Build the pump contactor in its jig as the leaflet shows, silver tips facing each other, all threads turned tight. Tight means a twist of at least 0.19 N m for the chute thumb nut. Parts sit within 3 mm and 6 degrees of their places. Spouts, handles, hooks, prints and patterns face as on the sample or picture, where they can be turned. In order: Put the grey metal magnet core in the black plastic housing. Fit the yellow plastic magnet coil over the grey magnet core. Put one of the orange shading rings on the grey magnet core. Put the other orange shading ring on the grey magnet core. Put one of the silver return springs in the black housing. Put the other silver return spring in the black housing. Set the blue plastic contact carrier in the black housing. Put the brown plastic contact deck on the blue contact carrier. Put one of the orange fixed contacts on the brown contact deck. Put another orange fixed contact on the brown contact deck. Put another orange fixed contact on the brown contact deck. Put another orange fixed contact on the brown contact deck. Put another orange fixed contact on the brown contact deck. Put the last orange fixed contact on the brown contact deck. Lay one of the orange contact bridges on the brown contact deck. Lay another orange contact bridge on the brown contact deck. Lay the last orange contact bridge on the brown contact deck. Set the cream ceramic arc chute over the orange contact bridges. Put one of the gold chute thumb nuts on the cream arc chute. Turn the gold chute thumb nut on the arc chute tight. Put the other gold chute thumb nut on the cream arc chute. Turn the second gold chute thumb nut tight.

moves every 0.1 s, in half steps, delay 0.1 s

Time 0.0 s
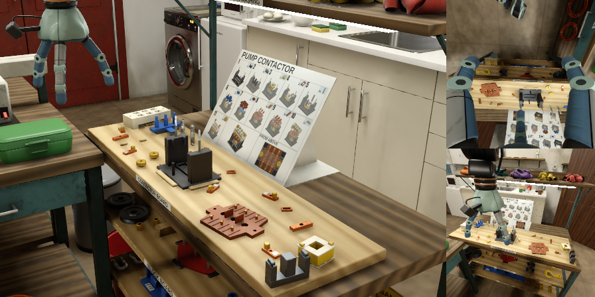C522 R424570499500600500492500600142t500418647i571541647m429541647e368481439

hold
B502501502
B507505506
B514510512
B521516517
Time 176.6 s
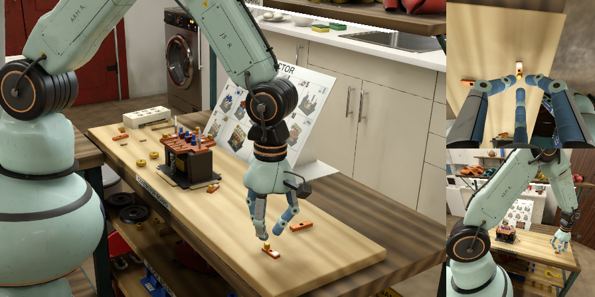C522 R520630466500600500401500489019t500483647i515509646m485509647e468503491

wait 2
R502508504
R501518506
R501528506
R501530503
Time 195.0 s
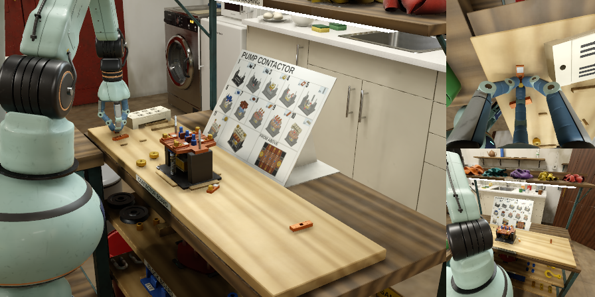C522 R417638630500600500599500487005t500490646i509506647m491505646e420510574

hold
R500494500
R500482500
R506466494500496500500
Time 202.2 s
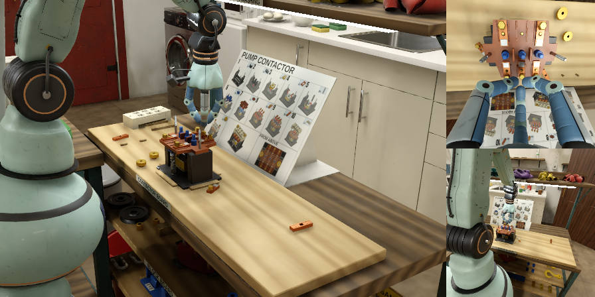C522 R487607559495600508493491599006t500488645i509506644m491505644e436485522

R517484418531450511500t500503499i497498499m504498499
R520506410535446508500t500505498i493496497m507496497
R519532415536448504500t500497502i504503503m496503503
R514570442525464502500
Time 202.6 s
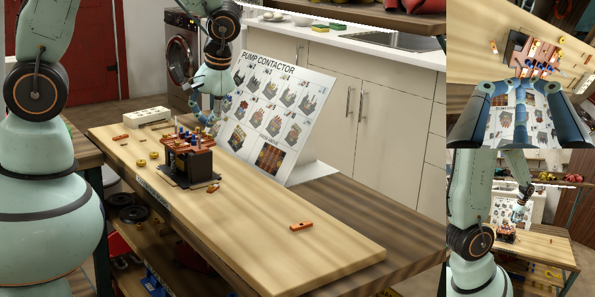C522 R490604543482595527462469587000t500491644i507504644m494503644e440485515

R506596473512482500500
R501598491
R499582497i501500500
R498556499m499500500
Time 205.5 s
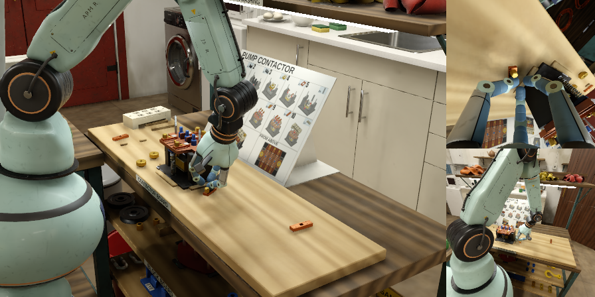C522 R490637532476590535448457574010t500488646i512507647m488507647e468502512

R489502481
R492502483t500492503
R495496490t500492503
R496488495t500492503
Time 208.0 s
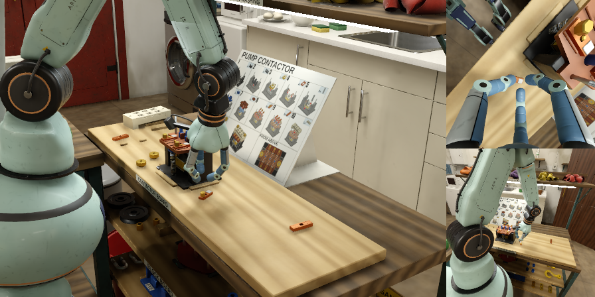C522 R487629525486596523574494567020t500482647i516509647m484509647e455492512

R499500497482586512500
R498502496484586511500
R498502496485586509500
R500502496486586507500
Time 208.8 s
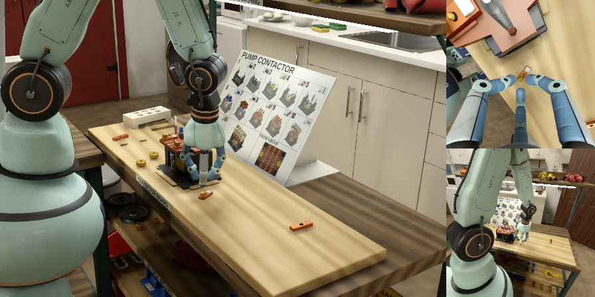C522 R487630523495599512585510449020t500482647i516509647m484509647e452490515

R498500499496536502500
R500500500497522501500
R501500498498512499500
hold
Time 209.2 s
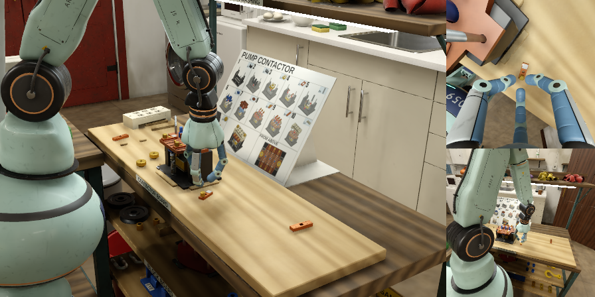C522 R487630523497600510567509426020t500482647i516509647m484509647e451490515

hold
hold
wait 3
R498508499499504502500
R498518496501508503500
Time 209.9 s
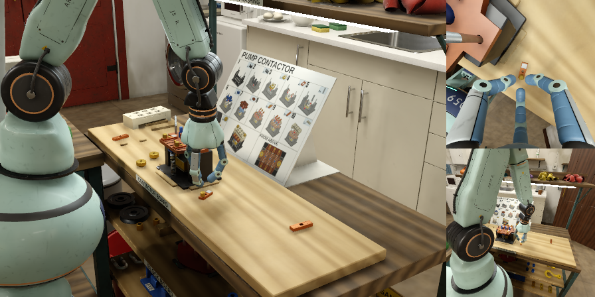C522 R487630523498600509565508425020t500482647i516509647m484509647e450490515

R499528497
R499534497500504500500
R499530497
R500520500
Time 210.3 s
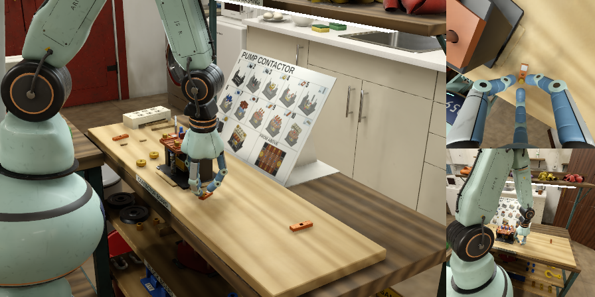C522 R487636522497600510562509422020t500482647i516509647m484509647e456493515

R500510500
hold
hold
Rt500506500i496498500m505497500
hold
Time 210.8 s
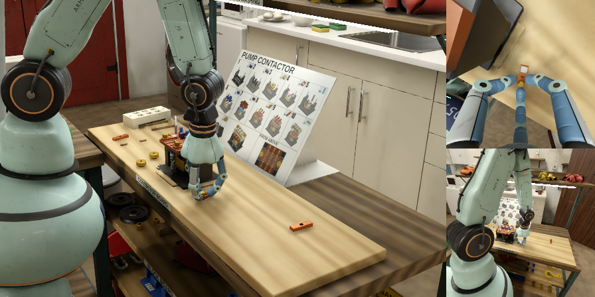C522 R487638522497600510562509422020t500482647i516509647m484509647e459495516

Rt500506500i495497500m505497500
Rt500506500i495497500m505497500
Rt500502500i499500500m505497500
Rt500505498i494497497m506496497
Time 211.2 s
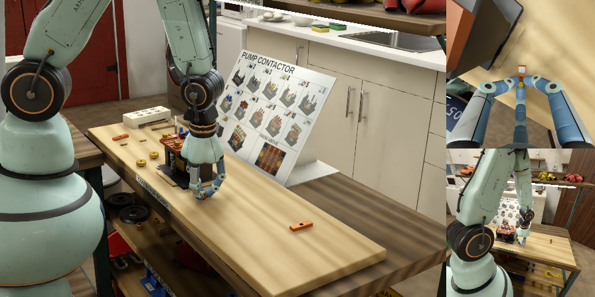C522 R487638522497600510562509422009t500488647i512507647m489506647e459495516

Rt500512493i485491490m515491490
Rt500515491i481488487m518489486
hold
Rm516489488
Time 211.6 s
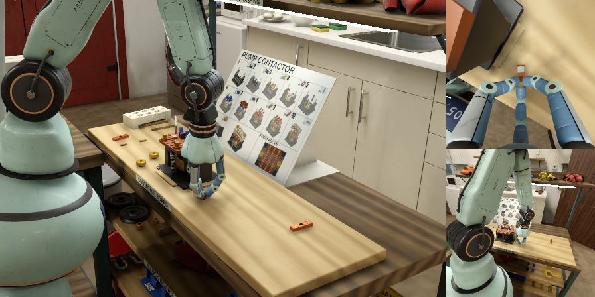C522 R487638522497600510562509422005t500490647i510506646m492506647e459495516

Rt500514492m517489488
hold
hold
R500490500t500515491i481489487m518488487
R500476500t500516491i481488487
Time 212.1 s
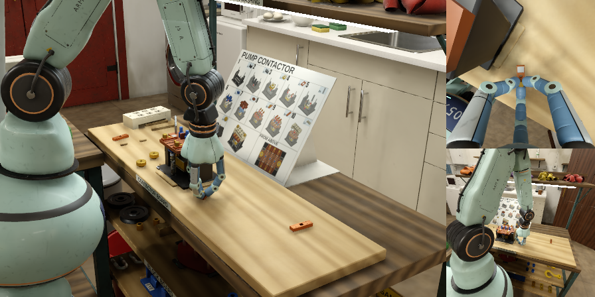C522 R487638522497600510562509422005t500490646i510506646m492505646e459495516

R500456500i480488486m519488486
R499438502t500516490
R499418502t500517490m520487485
R499402502i479487485
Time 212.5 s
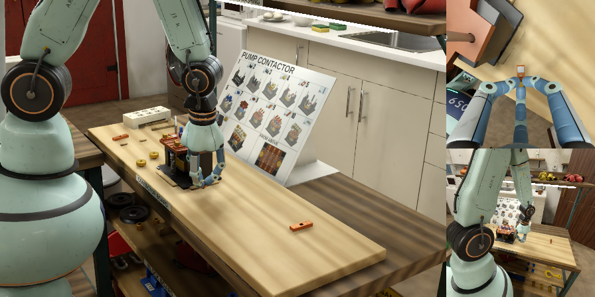C522 R487629522498600510562509422005t500490646i510506646m492505646e450489515

R498396503500504500500t500519489i477486483m522485483
R492400512501508503500t500519488m523485482
R476418534501520503500
R459438557499534502500
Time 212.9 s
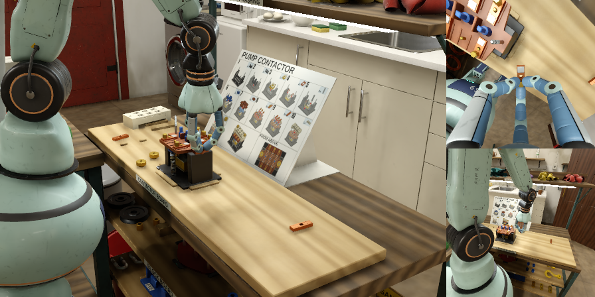C522 R486607523498600510559509420005t500490646i510506646m492505646e429481512

R445466574499544502500
R440492582502550501500
R443514580502548501500
R450528570502542501500
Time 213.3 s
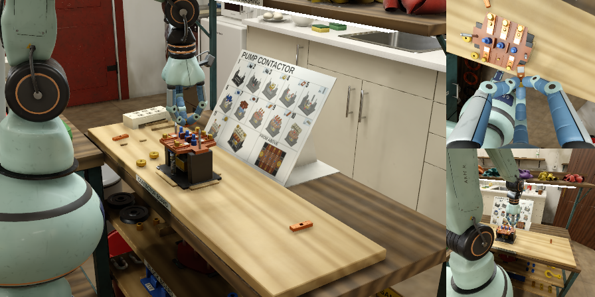C522 R475599538501600509532508406005t500490646i510506646m492505646e414479510

R463546550503530502500
R479556529503518502500
R491546513502510501500
R497530505
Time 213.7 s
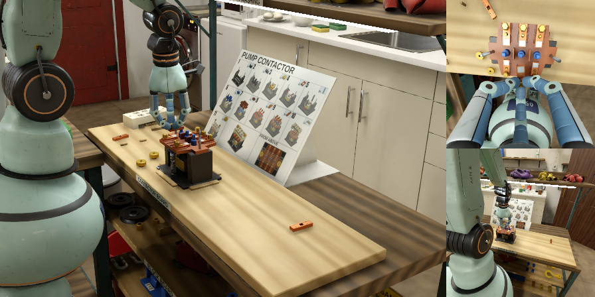C522 R467608548502600509510509401005t500490646i510506646m492505646e419479512

R497514501
hold
hold
hold
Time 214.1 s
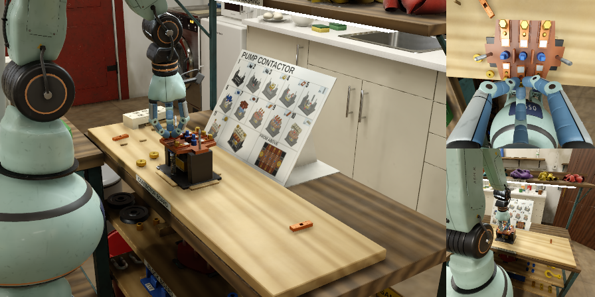C522 R467612549502600509508509401005t500490646i510506646m492505646e422480514

hold
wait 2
R500502500495502497500
R500506500491506492500
R497508501489506491500
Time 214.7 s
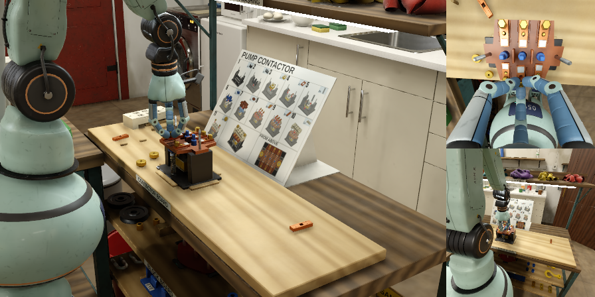C522 R467612549504600507507507400005t500490646i510506646m492505646e422480514

R497510501491506492500
R499510502
R502510501
R500510500
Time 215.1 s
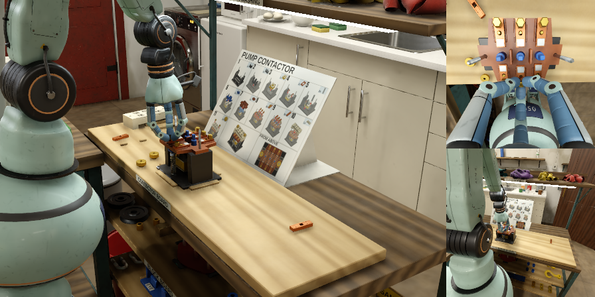C522 R466614549509600502504501400005t500490646i510506646m492505646e423480516

R500510500
R500506500
hold
hold
R500504500t500510495i488492493m512492492
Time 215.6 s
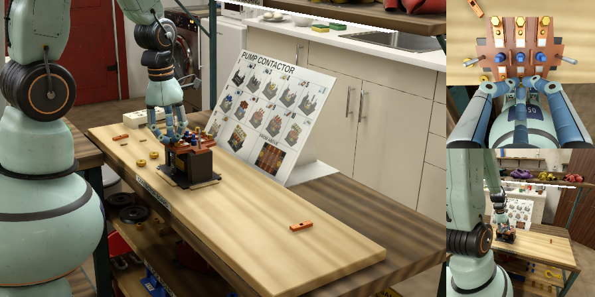C522 R467616549509600502504501400004t500490646i510506646m492505646e425481517

Rt500501500i499500500m501500500
Rt500498500i502501500m498501500
Rt500496500i504502500m497502500
Rt500496499i504502500m497502499
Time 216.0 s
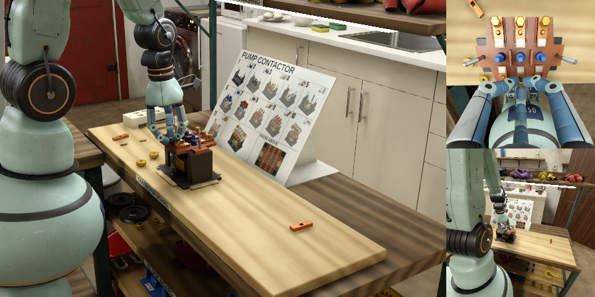C522 R467616549509600502504501400008t500488647i511506646m490506647e425481517

R500502500
Rt500498500i501501500m497501500
hold
Rt500498501
Ri501500501
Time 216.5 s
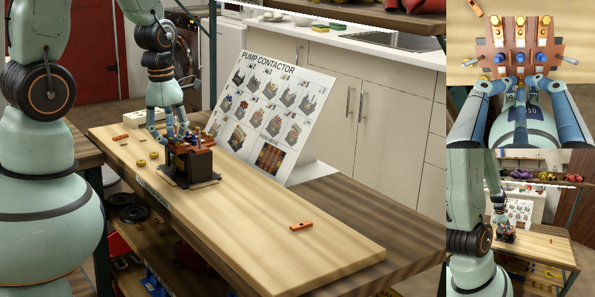C522 R467616549509600502504501400017t500483647i514508646m486508646e425481517

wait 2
R500490500
R500476500
R501454503500498500500
R502436511499492502500
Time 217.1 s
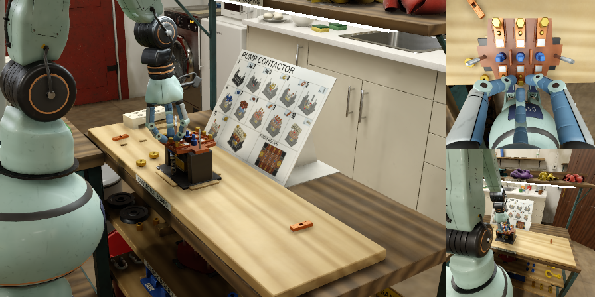C522 R467614549509600502503501400018t500483647i515508647m486508646e423480515

R510436533496476502500
R520448558495456504500
R526480581495438504500
R532510594495428504500
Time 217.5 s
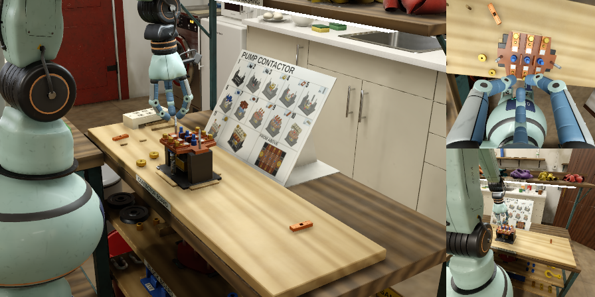C522 R469601556507600501522499402018t500483647i515508647m486508646e418479512

R534524603494422506500
R533528600496424507500
R531536596498426506500
R527550587500434504500
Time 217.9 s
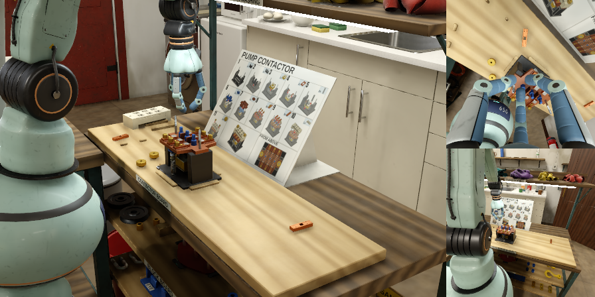C522 R475604577503600499571498429018t500483647i515508647m486508646e432485527

R520574561501454503500
R513594535502472501500
R506592513503488499500
R500578500
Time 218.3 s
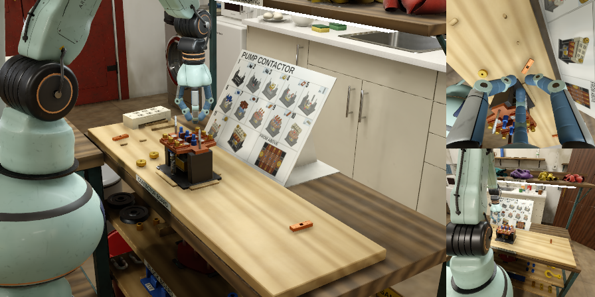C522 R480619591500600499591500460018t500483647i515508647m486508646e443495543

R499554497
R499534497
R500516500
hold
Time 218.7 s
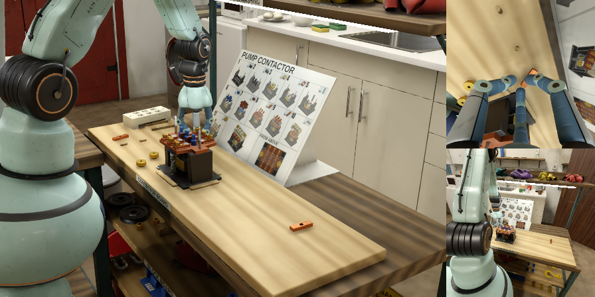C522 R480632591500600500592500461018t500483647i515508647m486508646e448501549

hold
hold
Rt500508498i503502500m497502500
Rt500511494
Rt500511494
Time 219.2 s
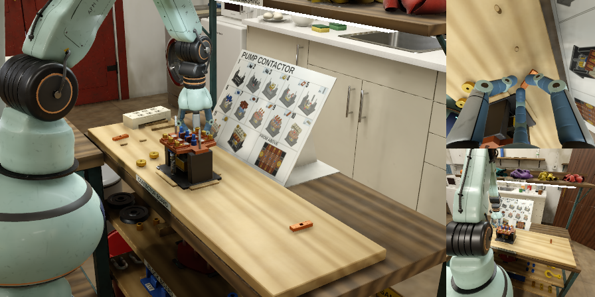C522 R480632591500600500592500461017t500487646i516509647m485509646e449501549

Rt500511493i503502499m497502499
Rt500509494
Rt500508495i503502500m497502500
Rt500507496i503502500m496502501
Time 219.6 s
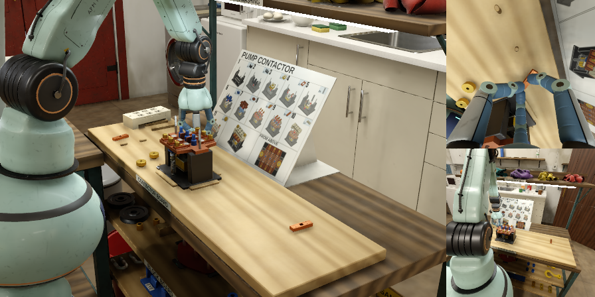C522 R480632591500600500592500461013t500501637i519511646m482511645e449501549

Rt500507496i504502500m495502501
Rt500506496m496502500
Rt500506496i504502500m496502500
Rt500508492i504503500m496503500
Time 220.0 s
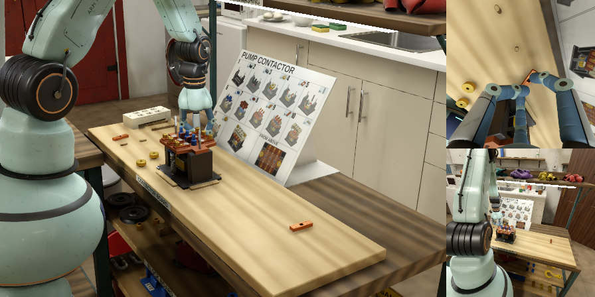C522 R480632591500600500592500461025t500509633i523513646m477513646e449501549

Rt500506495i504503501m495503501
Ri505503501m495503501
Rt500501498i505503500m495503500
Ri504502500m496502500
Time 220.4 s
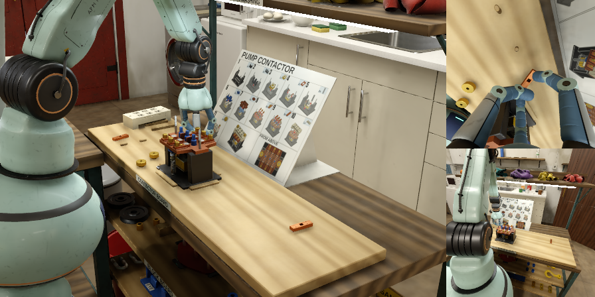C522 R480632591500600500592500461038t500516627i528516647m472516647e449501549

Ri504502500m496502500
Rt500501498i505502500m495503500
Ri505503500m495503500
Rt500502498
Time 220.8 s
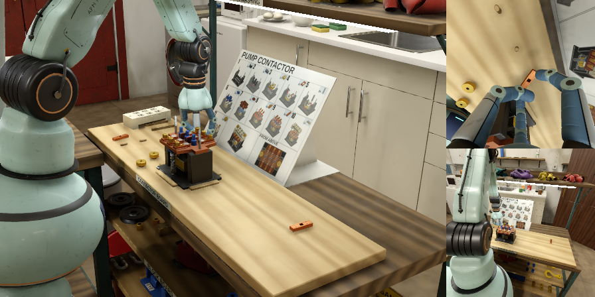C522 R480632591500600500592500461046t500516624i533519647m467519647e449501549

R500502500t500501498
R501510498t500501498
R501522498t500501498
R503528499t500501498
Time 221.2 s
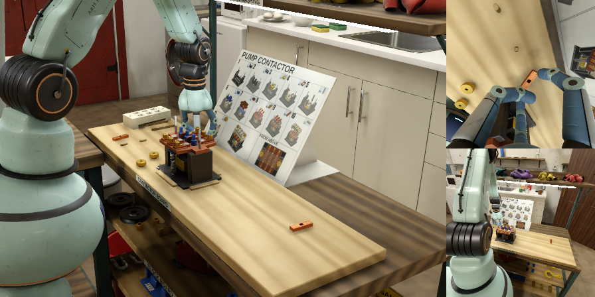C522 R480634591500600500592500461051t500518622i536521647m464521647e449501549

R503528499t500500499
R500522500t500499500
R498516499t500499500
R500508500502502501500
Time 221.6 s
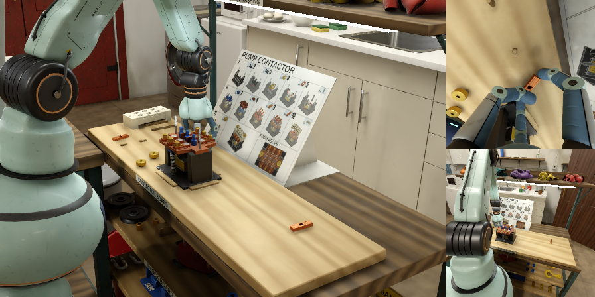C522 R480639591500600500592500461051t500518621i536521647m464521647e451504552

Rt500500499
hold
Rt500501498
hold
Rt500501498i500501500
hold
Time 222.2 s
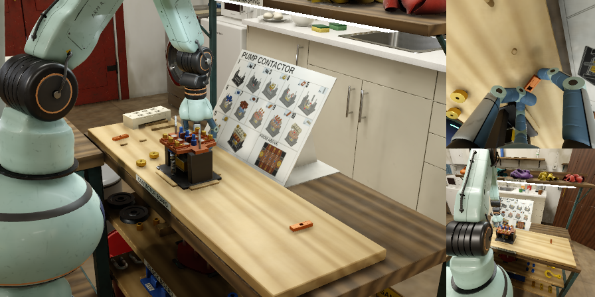C522 R480639591500600500592500460051t500519618i536520646m464521646e452505552

R500500500t500501498i500502500
hold
R500498500t500501498i500499500
Rt500500499i500499500
Rt500500499
Rt500499500
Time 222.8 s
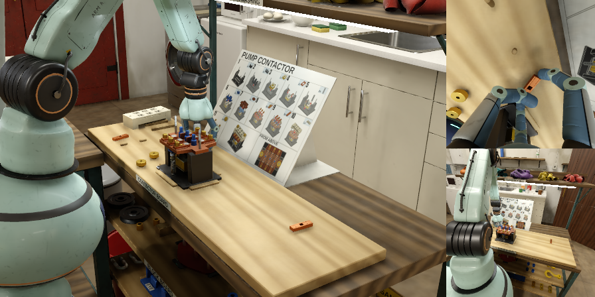C522 R480639591500600500592500460052t500520616i536521646m464521647e452505552

Ri496498500m504498500
Rt500499500m504498501
Rt500500499
Ri497498501m504498501
Rt500500499i497498501m505497500
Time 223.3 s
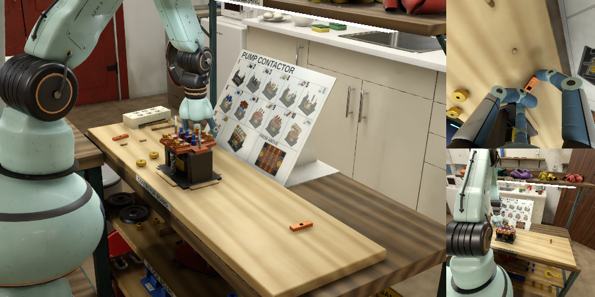C522 R480639591500600500592500460047t500519615i532519647m467519647e452505552

Rt500500498i496497500
Ri495497499
hold
hold
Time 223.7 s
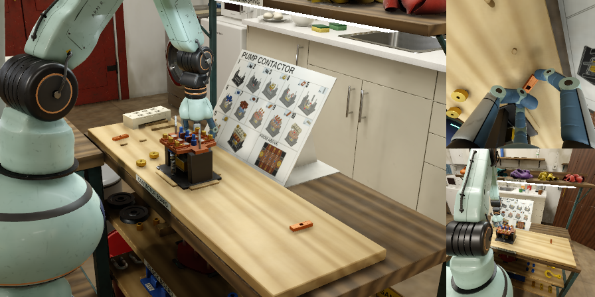C522 R480639591500600500592500460044t500519613i531517647m469517648e452505552

Rt500501501i496500500
hold
Rt500500502
hold
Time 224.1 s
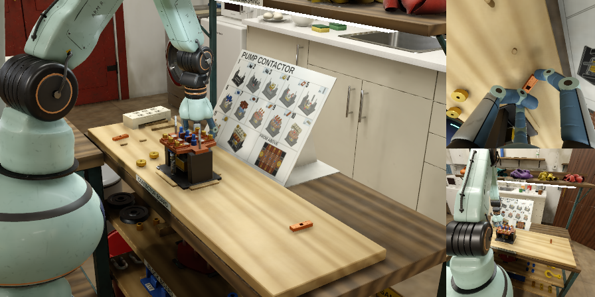C522 R480639591500600500592500460045t500520614i531517648m469517648e452505552

R500500500
R500490500
R500474500
R500448500
R499426497
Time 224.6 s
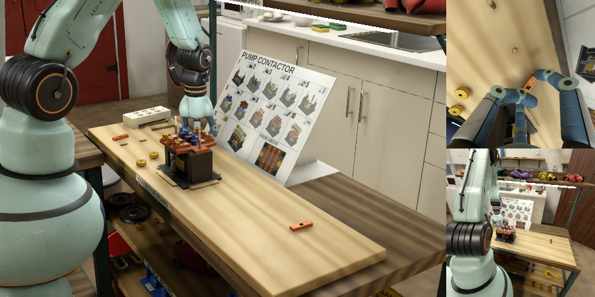C522 R480637591500600501592500460044t500519615i531517648m468517648e451503551

R495408485497508501500
R493400467497518501500
R489414440500530500500
R483432415500542500500
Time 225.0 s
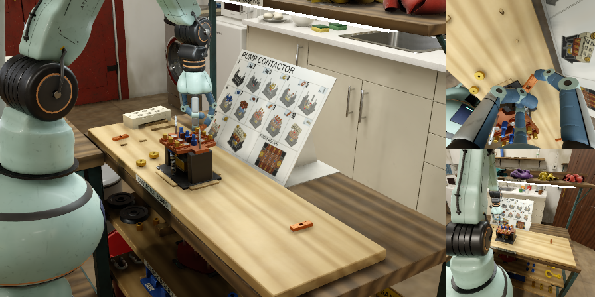C522 R479618588500600500589500454045t500519615i531517648m468517648e442493540

R482450403497548501500
R482462403497550501500
R483484415497544501500
R487504435497534501500
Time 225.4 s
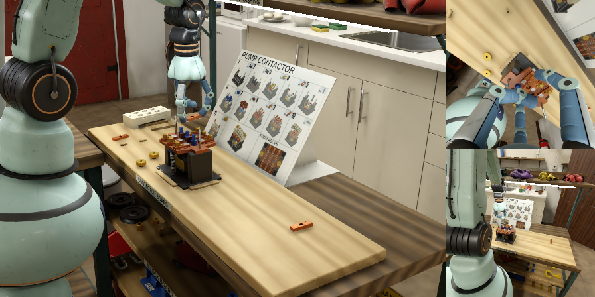C522 R476606568500600500569500427045t500519615i531517648m468517648e431484524

R493518462497518501500
R497522486498506499500
R499516497498502499500
hold
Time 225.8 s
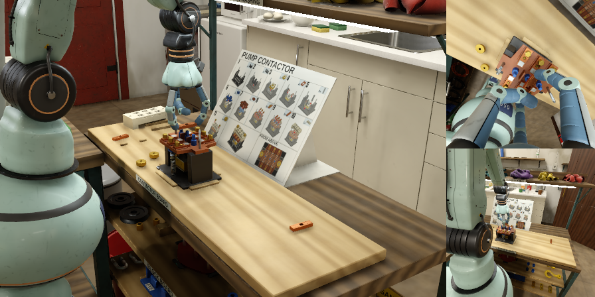C522 R474609559500600499556499417044t500519615i531517648m468517648e429482521

hold
hold
hold
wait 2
R501500498501502503500
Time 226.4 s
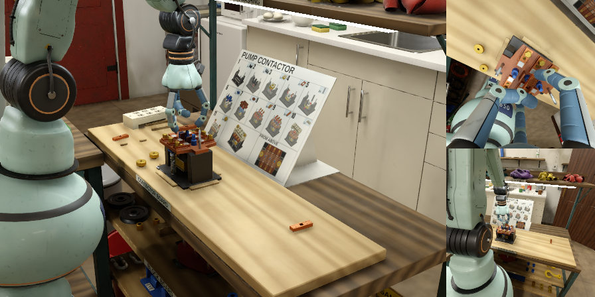C522 R474609559500600499556499417045t500519615i531517648m468517648e430483521

R504502498501504506500
R504504498501504506500
R503502499501504506500
R500500500
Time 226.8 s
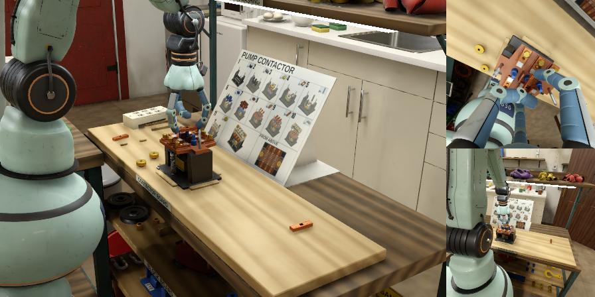C522 R474610558497600499554501416044t500519615i531517648m468517648e431483522

R500500500
hold
hold
R500502500500502500500
R500506500
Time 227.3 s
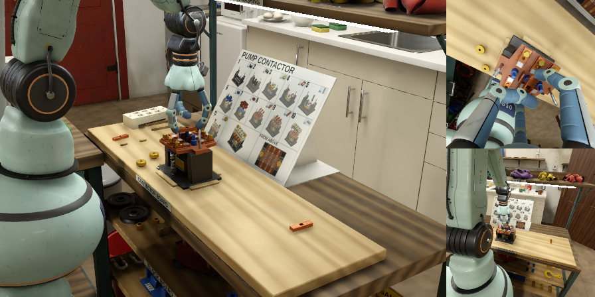C522 R474610558496600500553502415045t500519615i531517648m468517648e431483522

R501508498
R499510497
R498512499
R500512500
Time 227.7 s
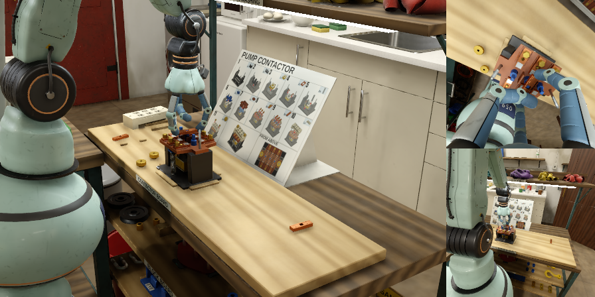C522 R474612558496600500552502415044t500519615i531517648m468517648e433484523

R500510500
R500508500
R500506500
hold
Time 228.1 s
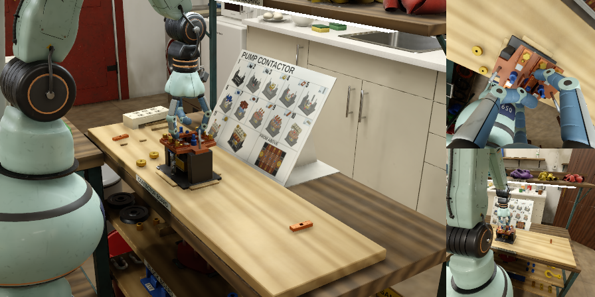C522 R474614558496600500552502415044t500519615i531517648m468517648e434484524

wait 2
Ri503502500m497502500
Ri504503500m495503500
Rt500500501i505503500
Rm496502500
Ri505502501
